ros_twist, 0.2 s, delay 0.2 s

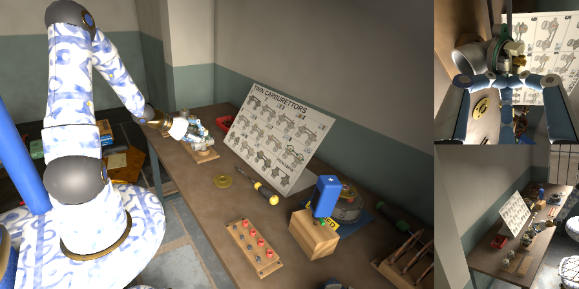R 481 258 947, 84 -11 -53, 40 -54 74, 0, tips 0 -7 133, 7 5 133, -6 4 134. Base. Camera 114 -470 1410, 44 73 -52, 86 -51 2

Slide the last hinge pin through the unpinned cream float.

twist: {linear: {x: 0.000, y: 0.000, z: 0.000}, angular: {x: 0.00, y: 0.00, z: 0.00}}
gripper: {position: 0.005}
thumb: {thumb_x: 0.000, thumb_y: -0.038, thumb_z: 0.003}
index: {index_x: 0.038, index_y: 0.020, index_z: 0.005}
middle: {middle_x: -0.037, middle_y: 0.020, middle_z: 0.006}
cmd_vel: {linear: {x: 0.000, y: 0.000}, angular: {z: 0.00}}
